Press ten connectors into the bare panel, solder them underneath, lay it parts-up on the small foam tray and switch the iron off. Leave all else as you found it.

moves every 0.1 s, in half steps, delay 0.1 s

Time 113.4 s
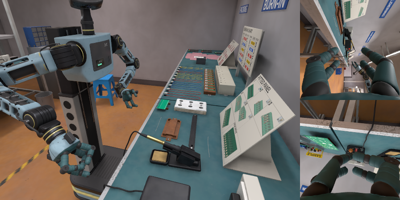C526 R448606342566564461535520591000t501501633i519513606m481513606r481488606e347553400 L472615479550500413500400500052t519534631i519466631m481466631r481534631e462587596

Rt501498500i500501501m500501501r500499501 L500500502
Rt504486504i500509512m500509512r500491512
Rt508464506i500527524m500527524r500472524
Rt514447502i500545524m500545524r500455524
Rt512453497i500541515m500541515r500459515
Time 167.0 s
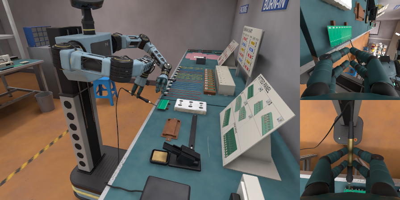C526 R475610494464593507521501598006t518490630i519513630m481512630r481489630e467549419 L514613514472545415486411458000t519507631i519492631m481493631r481508631e482545604

hold
R496496498 L498496500
R496492498 L498492502
hold
R498494498 L498494500
R498496498 L498494500
R498496498t500526485m499463475r499532481 L498494500
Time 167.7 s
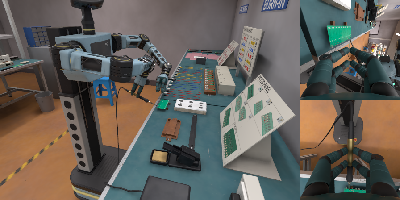C526 R475609494464593507521501598006t518490630i519513630m481512630r481489630e467549419 L514612515472545415486411458000t519507631i519492631m481493631r481508631e482544604

L498494502
R496496498 L498494502
hold
hold
hold
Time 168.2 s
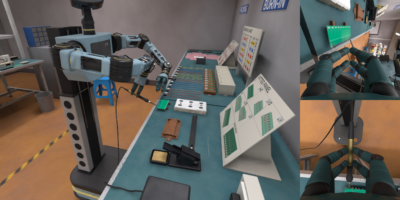C526 R475609494463593507521501598006t518490630i519513630m481511630r481488631e467548419 L514611515472545415486411458000t519507631i519492631m481493631r481508631e481544605

R500500500 L498500496
R500502500 L498502492
R500504500 L499502490
R498504500 L499502490
L498504494
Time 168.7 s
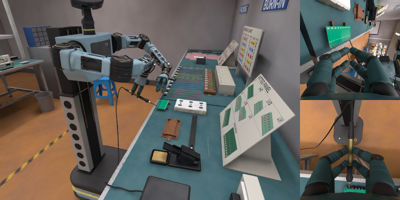C526 R475610494463593507520501598006t518490630i519513630m481511630r481488631e467549419 L514612514472545415486411458000t519507631i519492631m481493631r481508631e482545604

R498502500 L498504498
R498502500 L500504502
L500504502
L498504502
R498500498
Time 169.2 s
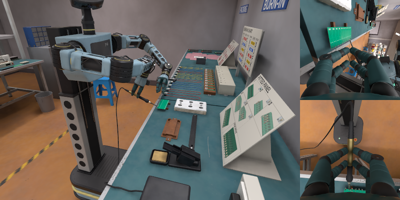C526 R475610494464593507521501598006t518490630i519513630m481511630r481488631e467549419 L514613514472545415486411458000t519507631i519492631m481493631r481508631e483545603

hold
hold
hold
L498498496
L496498494
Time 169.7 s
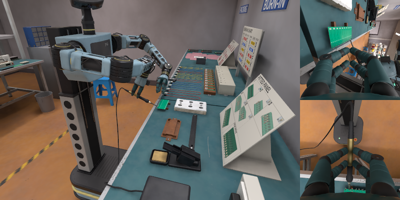C526 R475610494464593507520501598006t518490630i519513630m481511630r481488631e467549419 L514613514472545415486411458000t519507631i519492631m481493631r481508631e483545603

hold
L496498496
L496498496
hold
hold
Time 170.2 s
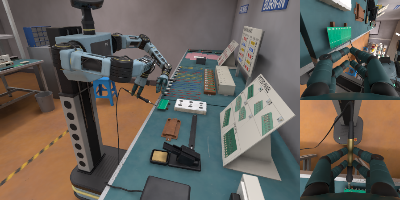C526 R475610494464593507521501598006t518490630i519513630m481511630r481488631e467549419 L514613513472545415486411458000t519507631i519492631m481493631r481508631e483545603

hold
hold
hold
hold
hold
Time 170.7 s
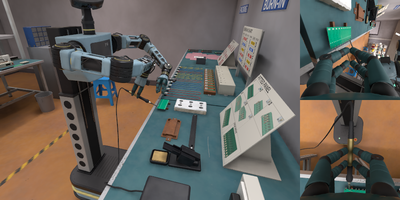C526 R475610494464593507521501598006t518490630i519513630m481511630r481488631e467549419 L514613513472545415486411458000t519507631i519492631m481493631r481508631e483545603

hold
hold
hold
hold
hold
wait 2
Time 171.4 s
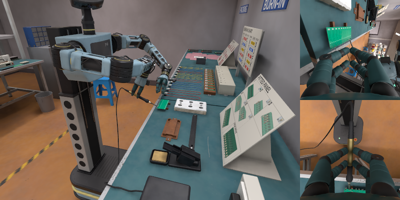C526 R475610494464593507521501598006t518490630i519513630m481511630r481488631e467549419 L514613513472545415486411458000t519507631i519492631m481493631r481508631e483545603

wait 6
L498496500
L498492500
R496496500 L498492500
R498492500 L498494502
R498492502 L500496508
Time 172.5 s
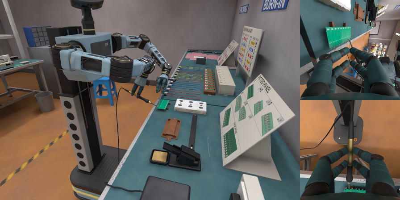C526 R475610494464593507521501598006t518490630i519513630m481511630r481488631e467549419 L514612513472545415486411458000t519507631i519492631m481493631r481508631e483545604

R500494504 L501496512
R499496510 L503496516
R501496514 L503496516
R501496512 L501496512
R502496508 L500498506
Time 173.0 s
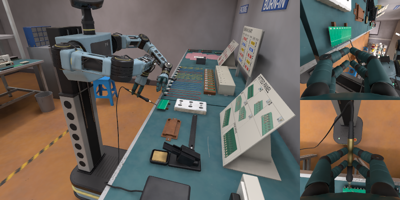C526 R475609496463593507520501598006t518490630i519513630m481511630r481488631e468549422 L515612517472545415486411458000t519507631i519492631m481493631r481508631e481545605

R500498504
hold
hold
hold
R496500500 L496500498
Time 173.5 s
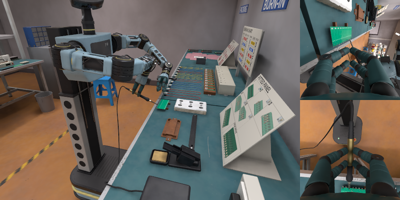C526 R476609497463593507521501598006t518490630i519513630m481511630r481488631e468549422 L515612517472545415486411458000t519507631i519492631m481493631r481508631e481545605

R496502500 L496502496
R498504500 L494502494
R498504500 L494502494
L496504496
R496502500 L498504500
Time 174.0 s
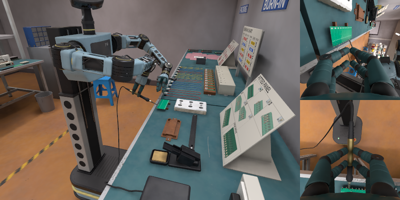C526 R476610497463593507520501598006t518490630i519513630m481511630r481488631e468549422 L515612516472545415486411458000t519507631i519492631m481493631r481508631e482545604

L498506502
R498502498 L498504502
L498504502
hold
hold
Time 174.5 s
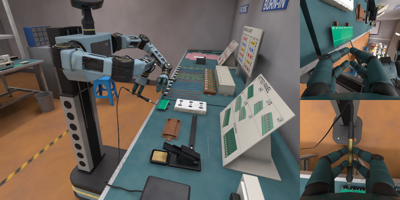C526 R476610497464593507520501598006t518490630i519513630m481511630r481488631e468549422 L515614517472545415486410458000t519507631i519492631m481493631r481508631e482545604

hold
L496498496
L496498494
L496498492
hold
L496498496
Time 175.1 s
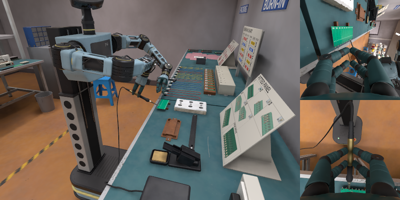C526 R476610497464593507520501598006t518490630i519513630m481511630r481488631e468549422 L515614516472545415486411458000t519507631i519492631m481493631r481508631e482545604

hold
hold
hold
hold
hold
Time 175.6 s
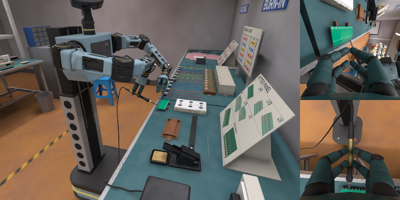C526 R476610497464593507521501598006t518490630i519513630m481511630r481488631e468549422 L515614516472545415486411458000t519507631i519492631m481493631r481508631e482545604

hold
hold
hold
hold
hold
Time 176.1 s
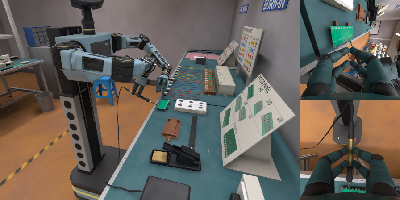C526 R476610497464593507521501598006t518490630i519513630m481511630r481488631e468549422 L515614516472545415486411458000t519507631i519492631m481493631r481508631e482545604

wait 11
L498494500
L498492500
R496494500 L498492502
R496492500 L498494502
R498492502 L500496506
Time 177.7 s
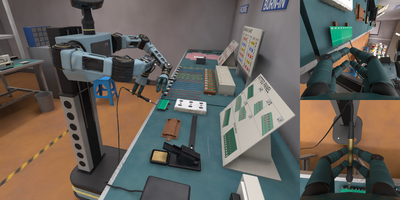C526 R476610497464593507521501598006t518490630i519513630m481511630r481488631e468549422 L515613516472545415486411458000t519507631i519492631m481493631r481508631e482545604

R500494504t501526484i499462472m499464474r499533480 L501496512
R501496510 L503496516
R501496514 L503494516
R501496512 L503496512
R502498508e503492510 L502496506
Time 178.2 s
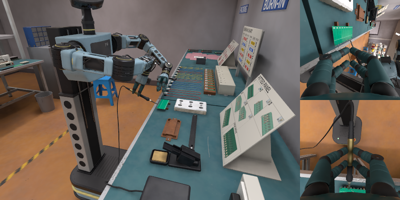C526 R476609499463593507520501598006t519490630i519513630m481511630r481488631e468549425 L516612519472545415486411458000t519507631i519492631m481493631r481508631e480545605

R500498504 L500498502e508496494
hold
hold
hold
hold
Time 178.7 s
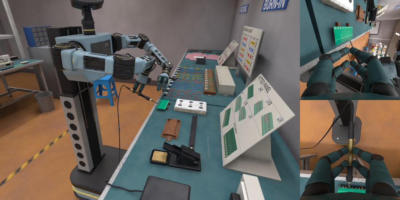C526 R477609500463593507520501598006t519490630i519513630m481511630r481488631e469548425 L516612520472545415486411458000t519507631i519492631m481493631r481508631e481544605

R498500500 L496500496
R500502500 L494502494
R500504500 L494504492
L494504492
R498502498 L496504496
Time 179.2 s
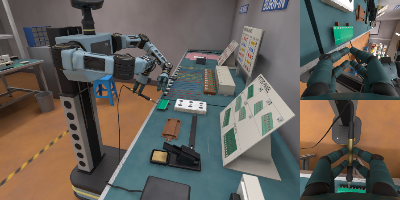C526 R477609500463593507520501598006t519490630i519513630m481511630r481488631e469548426 L516613519472545415486411458000t519507631i519492631m481493631r481508631e481544605

R498502498 L496504500
L498506502
R498502500 L498506502
hold
hold
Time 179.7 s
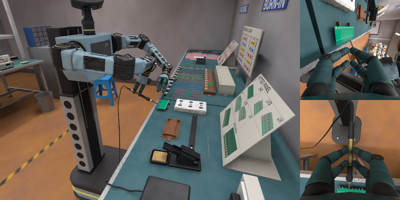C526 R477610500463593507521501598006t519490630i519513630m481511630r481488631e469549426 L516614519472545415486410458000t519507631i519492631m481493631r481508631e482545604

hold
L496498498
L496498496
L496498496
L496498496
L496498496
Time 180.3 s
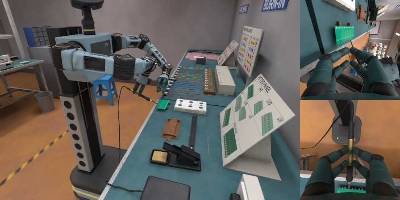C526 R477610500464593507521501598006t519490630i519513630m481511630r481488631e469549426 L515614519472545415486411458000t519507631i519492631m481493631r481508631e482545604

hold
hold
hold
hold
hold
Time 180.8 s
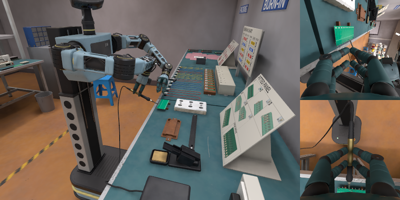C526 R477610500464593507521501598006t519490630i519513630m481511630r481488631e469549426 L515614518472545415486411458000t519507631i519492631m481493631r481508631e482545604

hold
hold
hold
hold
hold
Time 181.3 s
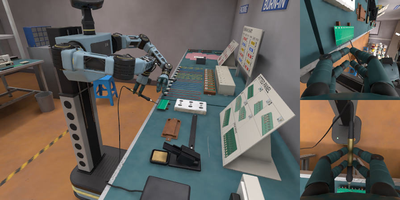C526 R477610500464593507521501598006t519490630i519513630m481511630r481488631e469549426 L515614518472545415486411458000t519507631i519492631m481493631r481508631e482545604

hold
hold
hold
hold
hold
hold
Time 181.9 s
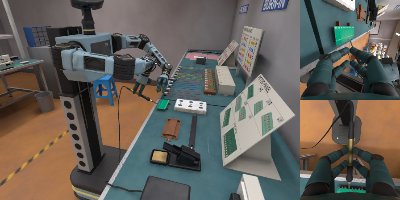C526 R477610500464593507521501598006t519490630i519513630m481511630r481488631e469549426 L515614518472545415486411458000t519507631i519492631m481493631r481508631e482545604

hold
hold
hold
hold
L498498498
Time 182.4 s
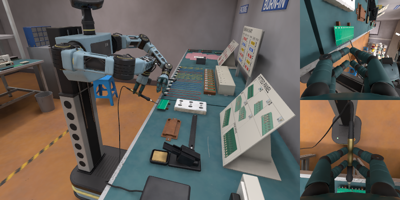C526 R477610500464593507521501598006t519490630i519513630m481511630r481488631e469549426 L515614518472545415486411458000t519507631i519492631m481493631r481508631e482545604

L498494500
L498492500
R496496498 L498492502
R496492498 L500494502
R498492500 L500496506
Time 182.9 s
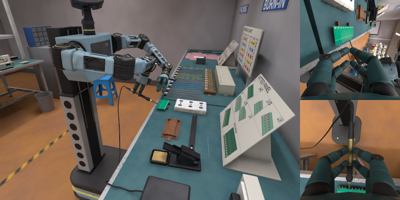C526 R477610500464593507520501598006t519490630i519513630m481511630r481488631e469549426 L515613519472545415486411458000t519507631i519492631m481493631r481508631e481545605

R500494504 L501496512
R501496510 L503496516
R501496514 L503496516
R501496514 L501496510
R502496508t499526485i500462473 L500496506
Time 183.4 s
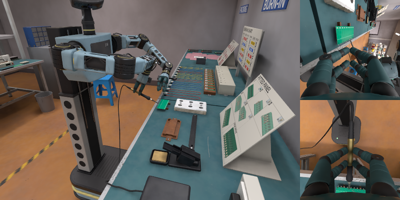C526 R478609503463593507520501598006t519490630i519513630m481511630r481488631e469548428 L516613522472545415486411458000t519507631i519492631m481493631r481508631e480544606

R500498504
hold
hold
hold
R498500500 L496502498
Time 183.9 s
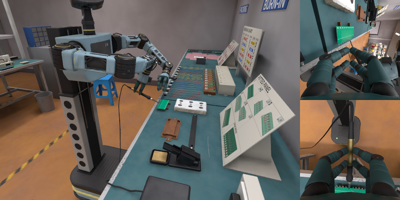C526 R478609503463593507521501598006t518490630i519513630m481511630r481488631e469548429 L517612522472545415486411458000t519507631i519492631m481493631r481508631e480544606

R498502500 L496502494
R498504500 L494504492
R496504500 L494504492
L496504496
R496502500 L498504500
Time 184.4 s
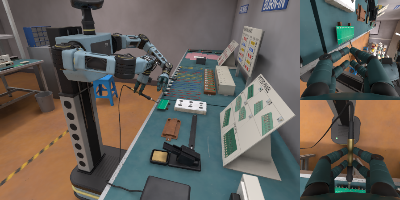C526 R478610503463593507520501598006t518490630i519513630m481511630r481488631e469549429 L516614521472545415486411458000t519507631i519492631m481493631r481508631e481545605

R498502498 L498504502
R498502498 L498504502
hold
hold
L498500498
hold
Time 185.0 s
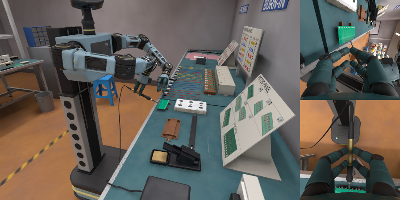C526 R478610503464593507520501598006t518490630i519513630m481511630r481488631e469549429 L516615521472545415486411458000t519507631i519492631m481493631r481508631e481545605

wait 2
L496498496
L496498494
L496498494
L496498496
L496498496
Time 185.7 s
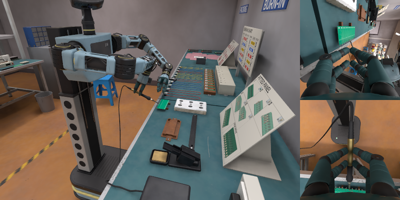C526 R478610503464593507520501598006t518490630i519513630m481511630r481488631e469549429 L516615521472545415486411458000t519507631i519492631m481493631r481508631e481545605

hold
hold
hold
hold
hold
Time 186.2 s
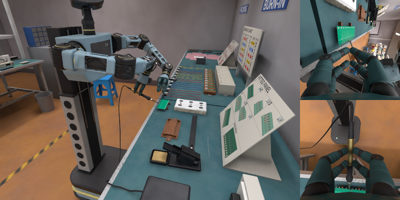C526 R478610503464593507521501598006t518490630i519513630m481511630r481488631e469549429 L516615520472545415486411458000t519507631i519492631m481493631r481508631e481545605

hold
hold
hold
hold
hold
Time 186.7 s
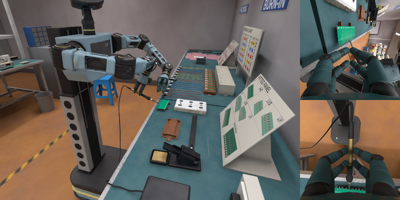C526 R478610503464593507521501598006t518490630i519513630m481511630r481488631e469549429 L516615520472545415486411458000t519507631i519492631m481493631r481508631e481545605

hold
hold
hold
hold
hold
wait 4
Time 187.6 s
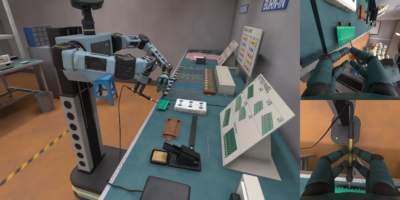C526 R478610503464593507521501598006t518490630i519513630m481511630r481488631e469549429 L516615520472545415486411458000t519507631i519492631m481493631r481508631e481545605

hold
L498496500
L498492502
R498496500 L498492502
R498492500 L498494504
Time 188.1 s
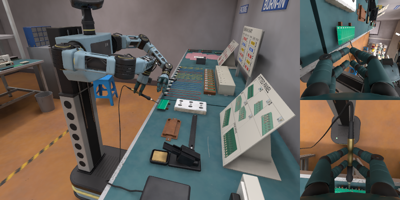C526 R478610503464593507521501598006t518490630i519513630m481511630r481488631e469549429 L516614521472545415486411458000t519507631i519492631m481493631r481508631e481545605

R498492502 L500494508
R500494504 L503494512
R502496508 L503494516
R503496512 L503496516
R501496512 L501496512
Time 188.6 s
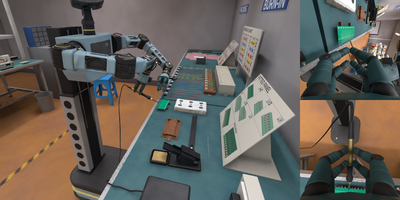C526 R478609505463593507521501598006t518490630i519513630m481511630r481488631e470549431 L517613523472545415486411458000t519507631i519492631m481493631r481508631e480545606

R499496510 L502498506
hold
hold
hold
R487482483
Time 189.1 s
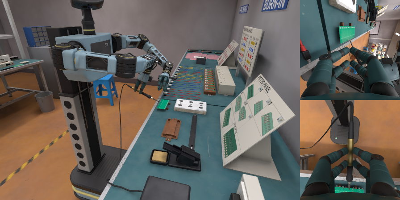C526 R479608506463593507520501598006t518490630i519513630m481511630r481488631e470549432 L517613524472545415486411458000t519507631i519492631m481493631r481508631e480545606

R478464463 L496498500
R474456434
R477462411e481478415 L496498498500500500500
R482476391e470484400
R487486379500502502500e460486396
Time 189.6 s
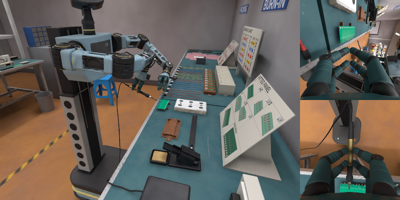C526 R475602494464593508521500598006t518490630i519513630m481511630r481488631e466545416 L517613525472544415486410458000t519507631i519492631m481493631r481508631e480545606

R491494373500502504500e452494399
R493496373e445494405
R493498373500500504500e439494410
R491498371
R491496371
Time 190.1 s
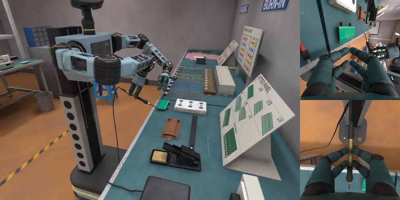C526 R474601467463593509522499598006t518490630i519513630m481511630r481488631e453543394 L517613524472544415486410458000t519507631i519492631m481493631r481508631e480545606

R493496371498500504500
R493498371
R493498371498500504500
R493498373e428490454
R493498373e430488460
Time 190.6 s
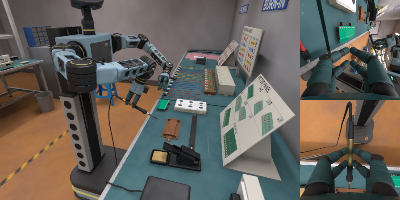C526 R472600439462592509523499597006t518490630i519513630m481511630r481488631e436543380 L517613524472544415486410458000t519507631i519492631m481493631r481508631e480545606

R493496371500500504500e436490468 L498498500
R493496371
R493500373
R497506376
R505516384498500502500
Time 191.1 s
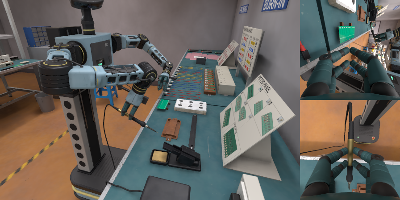C526 R471600411460591510523499597006t518490630i519513630m481511630r481488631e423542374 L517613524472545415486410458000t519507631i519492631m481493631r481508631e480545606

R512526397
R517532413
R518532431
R512526459
R505520480
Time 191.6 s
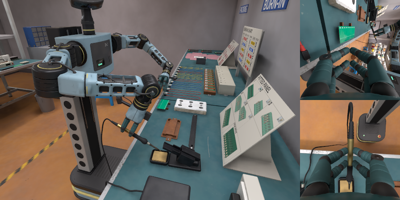C526 R475606391459591511523499597006t518490630i519513630m481511630r481488631e422544374 L517613524472545415486410458000t519507631i519492631m481493631r481508631e480545606

R498514496
R494510502
R488506503
R482502503
R480500505
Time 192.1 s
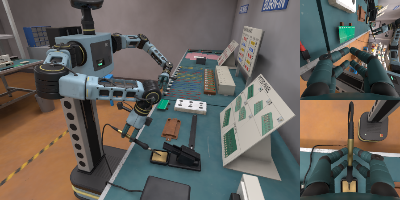C526 R474609390459591510523500597006t518490630i519513630m481511630r481488631e421544374 L517613524472545415486410458000t519507631i519492631m481493631r481508631e480545606

R480500505
R480500505
R480498505e486492495
R482492503 Le502500498
R486486503
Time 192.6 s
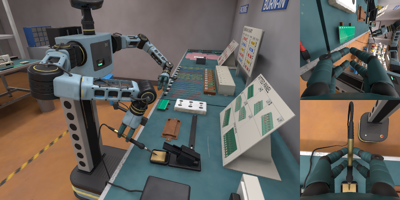C526 R470609390460591509523500597006t518490630i519513630m481511630r481488631e418543373 L517613524472545415486410458000t519507631i519492631m481493631r481508631e480545606

hold
hold
hold
hold
R498498500
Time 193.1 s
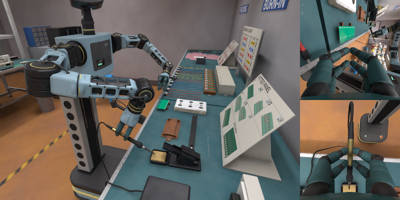C526 R469608391459591510523500597006t518490630i519513630m481511630r481488631e417542373 L517613524472545415486410458000t519507631i519492631m481493631r481508631e480545606

R498494504
R499482524
R499470550
R500462580
R500464604
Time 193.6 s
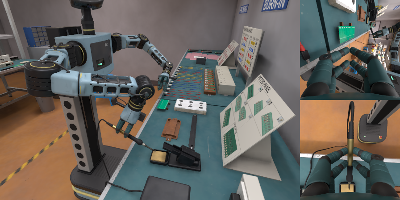C526 R469604396460591509523500597006t518490630i519513630m481511630r481488631e418541373 L517613524472545415486410458000t519507631i519492631m481493631r481508631e480545606

R503474620500498500500
R505488626
R505496628500500498500
R505500630
R503500630502500498500
